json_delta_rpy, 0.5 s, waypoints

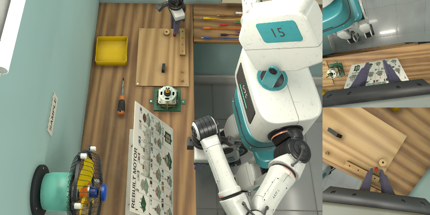R 292 -582 52, 0 0 -100, 19 -98 0, 25. L 339 177 283, 0 0 -100, 16 99 0, 51. Base. Camera 526 628 1578, -6 -46 -89, -99 14 -1

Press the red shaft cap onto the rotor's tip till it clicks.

{"right": {"position": {"x": 0.2, "y": 0.5, "z": -8.7}, "rotation": {"roll": -0.1, "pitch": 0.0, "yaw": 0.0}}, "left": {"position": {"x": 0.0, "y": 0.0, "z": -0.2}}, "base": {"forward": -0.1, "left": 0.0, "turn_left": 0.0}}
